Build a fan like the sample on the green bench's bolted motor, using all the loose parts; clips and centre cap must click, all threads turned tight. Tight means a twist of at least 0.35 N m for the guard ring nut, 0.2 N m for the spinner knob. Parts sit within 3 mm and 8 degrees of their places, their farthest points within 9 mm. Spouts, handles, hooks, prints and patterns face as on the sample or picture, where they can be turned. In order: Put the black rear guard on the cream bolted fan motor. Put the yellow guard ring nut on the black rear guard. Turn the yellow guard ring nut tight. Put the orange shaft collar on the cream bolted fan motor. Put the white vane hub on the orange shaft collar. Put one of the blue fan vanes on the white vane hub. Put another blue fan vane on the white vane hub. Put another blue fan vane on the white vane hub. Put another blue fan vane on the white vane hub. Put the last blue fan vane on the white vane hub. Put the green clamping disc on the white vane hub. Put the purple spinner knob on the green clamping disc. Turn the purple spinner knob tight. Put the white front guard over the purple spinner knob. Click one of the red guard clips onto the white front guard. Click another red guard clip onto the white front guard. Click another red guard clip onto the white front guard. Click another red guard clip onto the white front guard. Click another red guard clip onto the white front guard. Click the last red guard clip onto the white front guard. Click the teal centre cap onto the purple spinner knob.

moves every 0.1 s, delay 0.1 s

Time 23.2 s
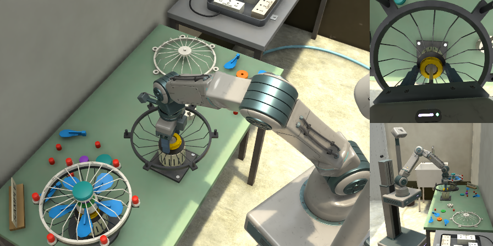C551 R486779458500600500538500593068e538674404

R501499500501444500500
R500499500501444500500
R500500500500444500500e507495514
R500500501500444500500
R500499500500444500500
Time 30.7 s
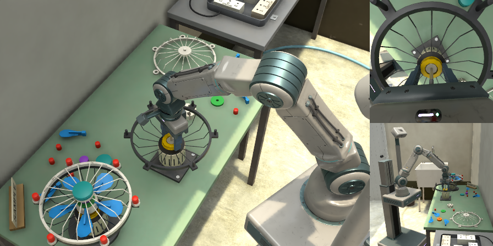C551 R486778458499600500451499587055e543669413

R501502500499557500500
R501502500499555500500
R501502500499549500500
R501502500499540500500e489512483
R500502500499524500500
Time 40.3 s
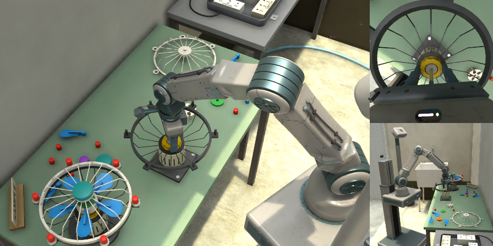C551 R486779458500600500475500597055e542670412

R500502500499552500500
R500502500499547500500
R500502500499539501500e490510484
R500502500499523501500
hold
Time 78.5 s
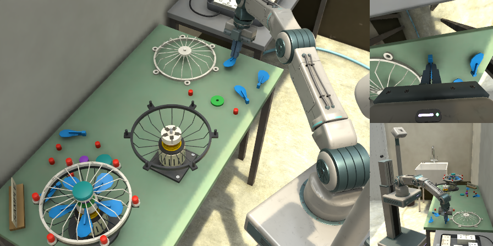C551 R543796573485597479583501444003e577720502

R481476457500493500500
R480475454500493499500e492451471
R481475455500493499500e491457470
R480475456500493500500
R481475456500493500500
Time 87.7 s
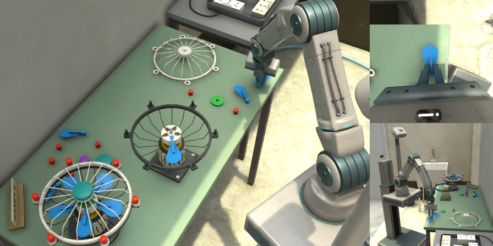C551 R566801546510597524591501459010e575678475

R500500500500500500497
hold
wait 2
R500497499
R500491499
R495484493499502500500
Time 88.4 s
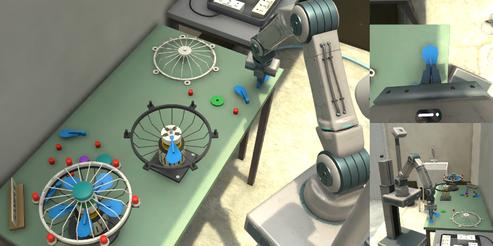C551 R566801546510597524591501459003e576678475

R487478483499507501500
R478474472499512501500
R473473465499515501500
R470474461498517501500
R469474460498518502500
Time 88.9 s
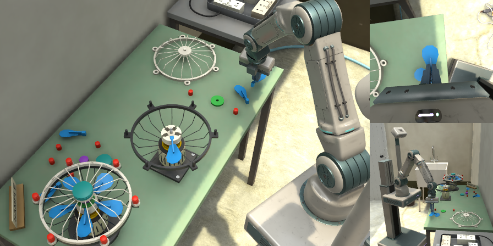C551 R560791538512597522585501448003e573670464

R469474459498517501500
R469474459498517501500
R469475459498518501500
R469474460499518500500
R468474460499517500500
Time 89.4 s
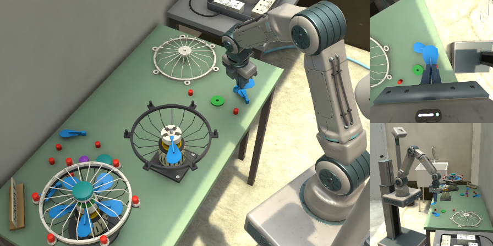C551 R542776514516598514562501422003e569663448

R468474460499517500500
R469475460499518500500
R469475459499518500500
R468476459499518499500
R468479458499518499500
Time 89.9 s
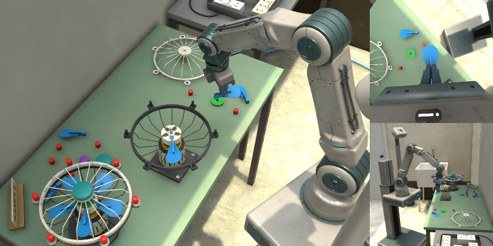C551 R525762493519598507534500406003e568659436

R467484457499519499500
R466489456500519498500e485503487
R465493455500519498500
R464495454500519498500
R469502460500518498500
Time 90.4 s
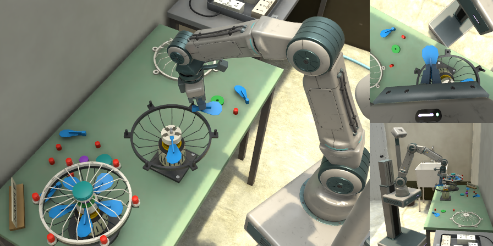C551 R507755470523597500501500400003e563660429

R476514469500514498500
R485520480500509499500
R493519491
R499513498
hold
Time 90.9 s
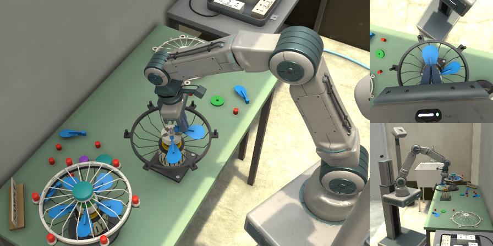C551 R496760456525597495479501402003e554664427

hold
hold
hold
R500502501
R500505501500500499500
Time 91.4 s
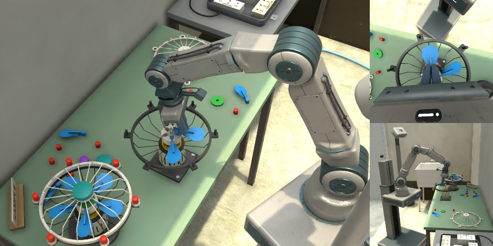C551 R496762456525597495479500402003e553664427

R501506501
R500505501
hold
R500501500
hold
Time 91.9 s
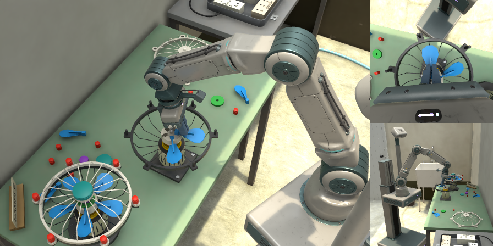C551 R496764456526597495479501402003e552665428

hold
R500503500
R500507500
R500509500
R500508500
R501505500
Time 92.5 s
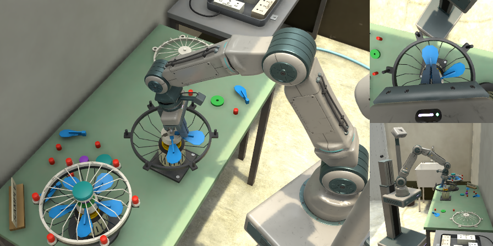C551 R496767456526597495480501402003e551665428

R501502500500500500510
R500500500500500500506
R500500500
hold
hold
hold
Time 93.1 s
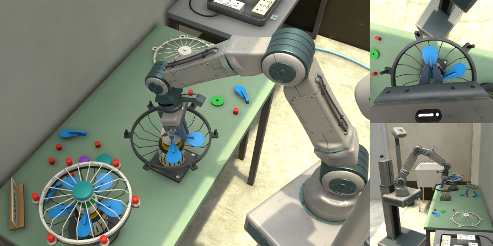C551 R496768456526597495479501402009e550666429

R500494501
R502488502500501500504
R509485511502504501500
R516487522505508503500
R524493533507512505500
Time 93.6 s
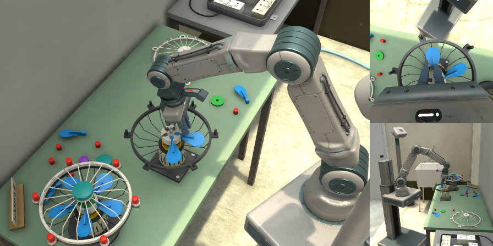C551 R498764458525597496477501403013e553664428

R529499539508515505500
R531504542508517506500
R531507542508517506500
R531511542508516506500
R531515541507516507500
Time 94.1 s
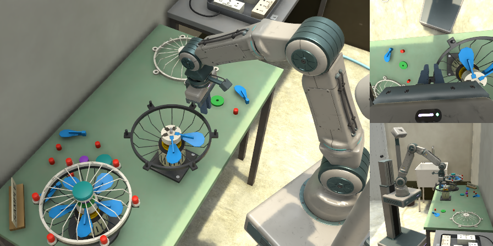C551 R512764477515599503452511413013e563660430

R530520541507516507500
R530523540507516507500
R529526540506516507500
R529527539506516508500
R529527539506515508500
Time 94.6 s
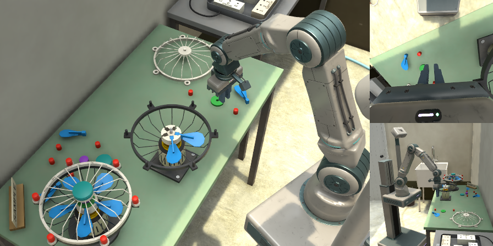C551 R528775499505599512427512433013e565660437

R529527539505515508500
R529527539505515508500
R528526538504515508500
R526525534504514508500
R521523529503511507500
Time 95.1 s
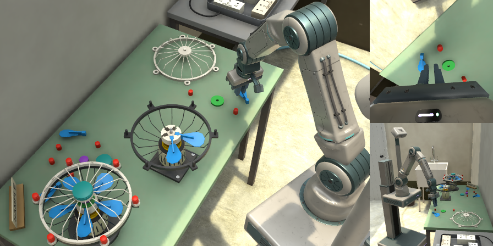C551 R545791521495597522409504459013e566666452

R513519517502506504500
R504514507
R500508500
hold
R501500499500501500500
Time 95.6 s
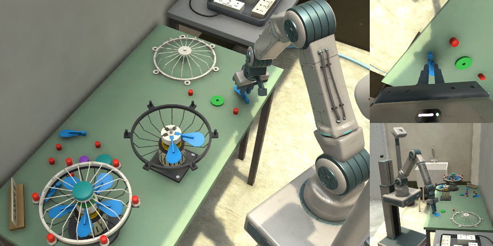C551 R550798527492597525406500466013e569671462

R500500500
hold
hold
R500503500
R500506500
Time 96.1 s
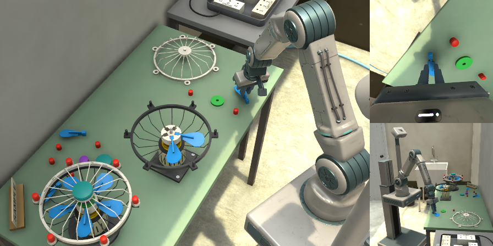C551 R550798527492597525406500467013e568671462

R500507500
R500506500
R500504500
hold
hold
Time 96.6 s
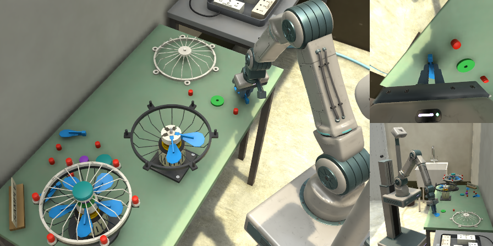C551 R550801527492597525406500467013e568672464

R500500500500500500495
hold
R500500500500500500495
R500500500500500500497
hold
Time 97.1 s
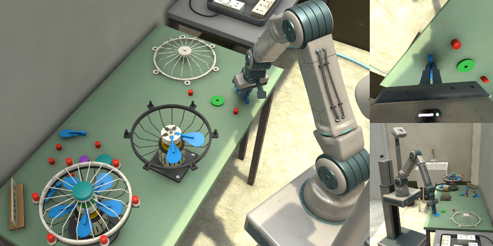C551 R550801527492597525406500467005e568672464

hold
R500499500
R500494500
R498487498
R492478491500503500500
R484472482499507500500
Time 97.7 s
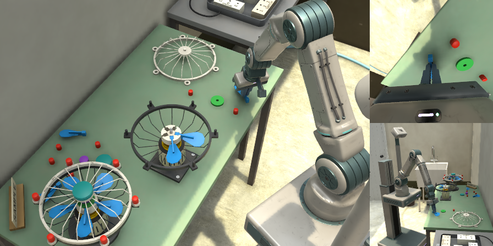C551 R549799527492597525406500467003e568671462

R475468474499511500500e481485457
R470467470499513500500e481487452
R468467468499513500500e486488453
R469467467499513500500
R469466468499513500500
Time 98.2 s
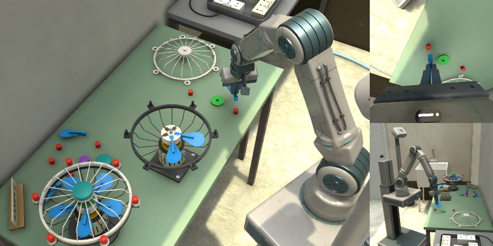C551 R537783514496597524401500485003e561664441

R469467468499513500500
R468467467499513500500
R469468467500514499500
R468469467500514499500
R466472466500515500500
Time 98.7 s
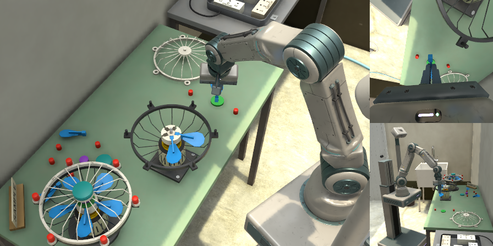C551 R520765497502597524400500509003e561659423

R465478464500515500500
R463484462500516500500
R462490461501516499500e480509478
R463496462501516500500e477512477
R469508467501513500500e476514482
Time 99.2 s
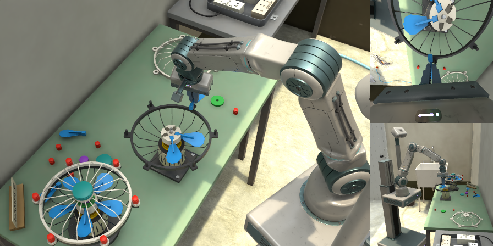C551 R501754478509597523407500537003e557661412

R478518477501509500500
R489521488500505500500
R496516496
R500509501
hold
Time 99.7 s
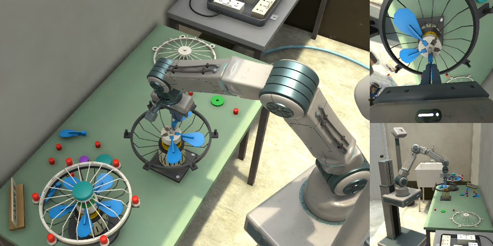C551 R491761467513597523413500550003e547667406

hold
hold
R501501500
R500502500499499501500
R500503500
R500504501499499501500
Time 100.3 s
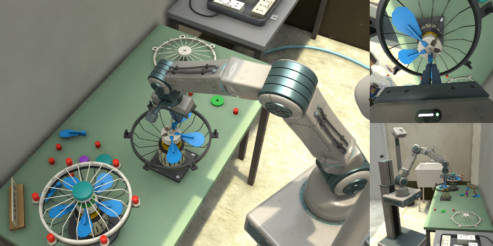C551 R491762467513597522413500550003e547667406

R500505501
R500504501499500500500
R500502500
hold
R500500500
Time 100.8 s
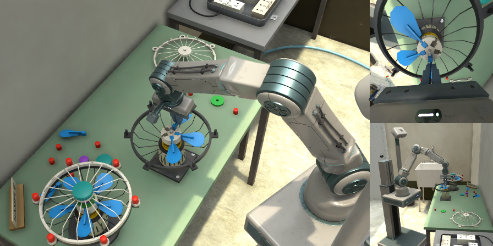C551 R491765468511597521413500549003e546667407

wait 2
R500504500
R500508500
R500509500
R500508500
hold
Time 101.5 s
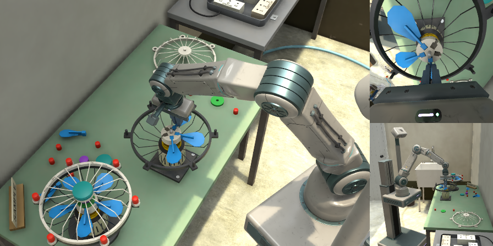C551 R491767468512597521413500549003e545668407

R501502500500500500510
R501500500500500500506
hold
hold
hold
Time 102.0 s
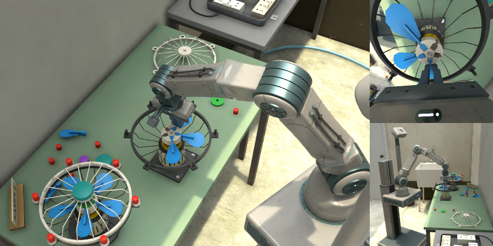C551 R491768468512597521413500549009e545668407

hold
R500495500
R500488500
R500477500
R500468500500500500504
R500463500
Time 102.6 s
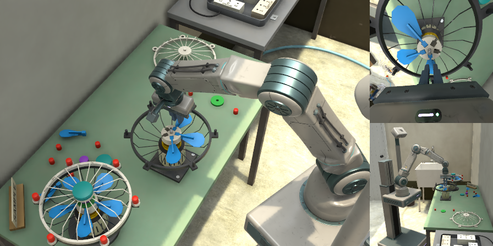C551 R491762468511597521413500549012e547667407

R501465501
R500474501
R500483500
R500492500
hold
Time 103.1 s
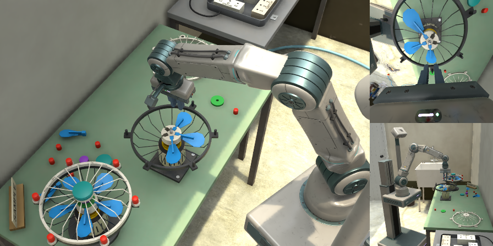C551 R491748468511597521413500549013e553663408

hold
hold
B501500503
B504500513
B509500528
R499500499 B513501544
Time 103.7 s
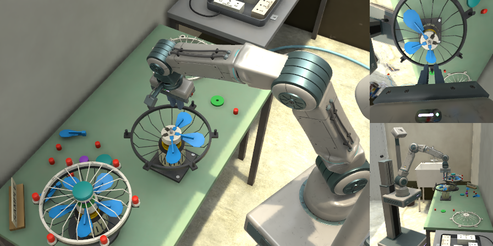C551 R491748467511597521412500548013e553663408

B517501556
B520501565
B522501570
R500501500 B523502574
R500500499 B523502575
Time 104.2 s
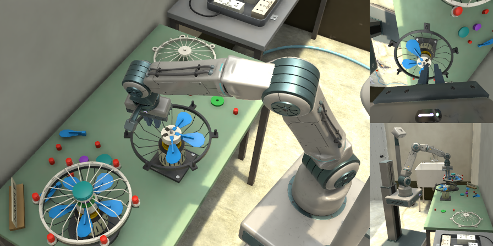C551 R473748448507597523404500529013e547663403

B522502572
B520501564
B517501556
B514501546
B510501534
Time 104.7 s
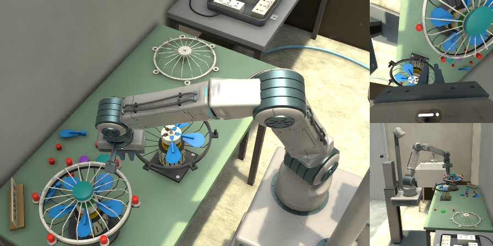C551 R457748420501597524400500504013e540663396

R500500501 B506501519
R500500502
hold
R501500501
hold
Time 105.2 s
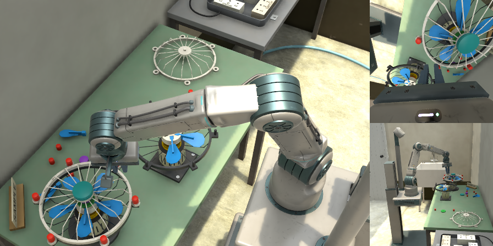C551 R455748413499597524400500497013e539663394

hold
hold
R498500503500498500500 B500500500
R495501508499495500500
R490503516499491499500
R485504522498488499500
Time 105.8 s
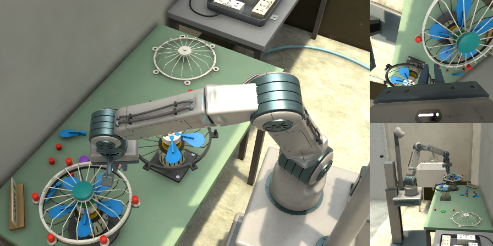C551 R454748415499597523400500494013e538663395

R481505527498484499500
R479505531498482500500
R478506532498481500500
R478508532498481500500
R478512532499481500500
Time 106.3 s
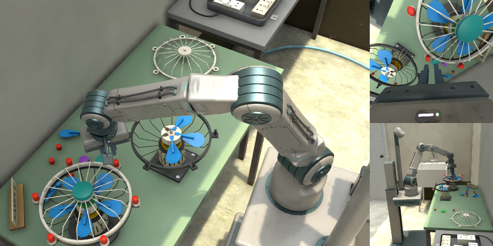C551 R444751429494598519406501466013e530665401

R478515532499480501500
R479519532499480501500
R478521532499481501500
R478525532499481501500
R478527532500481501500
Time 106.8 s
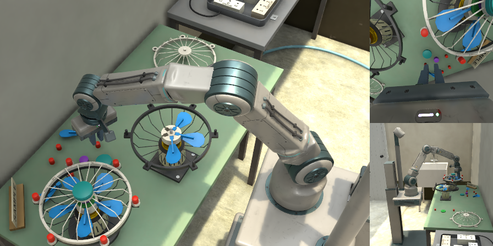C551 R434758444489598514422500438013e518671411

R478528532500481501500
R478528532500481502500
R478529532500480502500
R479528532501480502500
R479528531501481502500
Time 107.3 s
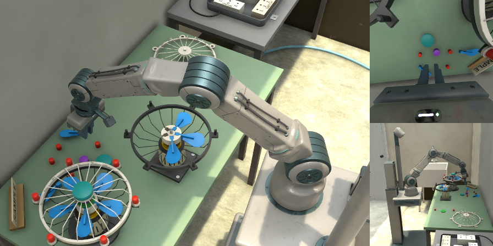C551 R422773461483598509447498415013e506681426

R478528532501481503500
R478528532501481503500
R479528532502482503500
R481527528502483503500
R484525523501486503500
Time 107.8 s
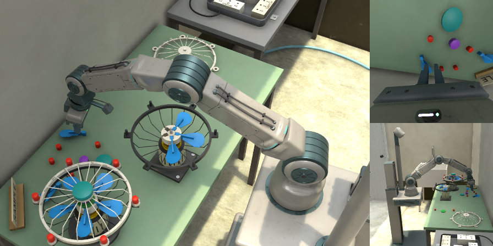C551 R410789480477597503483499401013e497697443

R490520514501492502500
R496515505501497501500
R499507500
R500503500
hold
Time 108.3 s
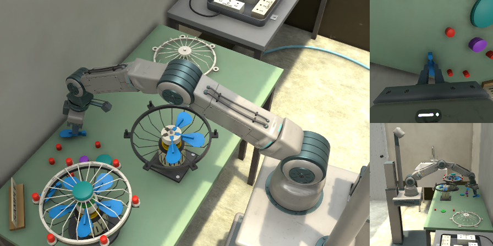C551 R405799486474597501497500400013e493707450

hold
R500502500
R500504500500499500500
R500506500
R500506500
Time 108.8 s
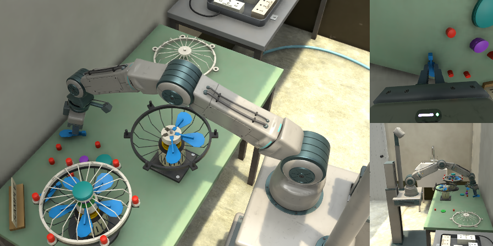C551 R405800486474597501497500400013e493707450

R500504500
hold
R500500500500500500494
hold
hold
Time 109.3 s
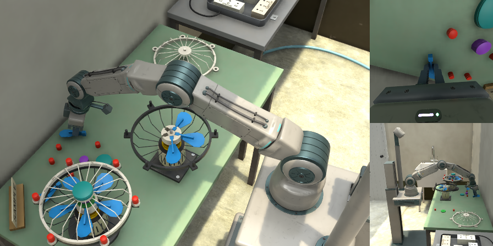C551 R405801486474597501498500400013e493708451

R500500500500500500497
hold
hold
R500499500
R501494500
R503487499500501500500
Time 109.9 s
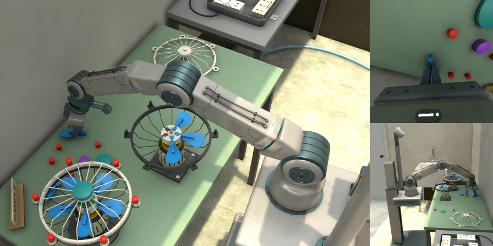C551 R405801486474597501498500400003e493708451

R512478497500504500500
R522471494500507500500
R532466491499510499500e521457480
R539465489499512499500
R542465489500513498500
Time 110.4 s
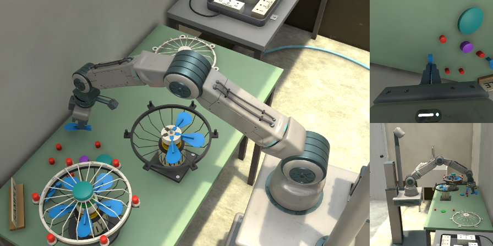C551 R414790484474597503488500401003e499694445

R543465489500513498500
R543465489500513499500
R543465489500513499500
R545467488500514499500
R546471488500515499500
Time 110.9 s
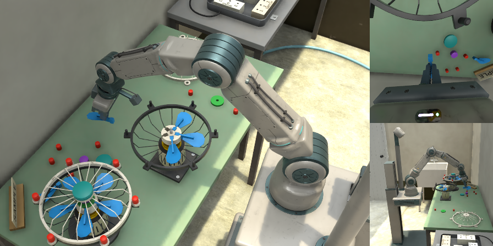C551 R436771478477597509466500406003e517672434

R549477487500515500500
R551482487500516500500
R553488486500517500500
R553493486500517500500
R549498487500515500500
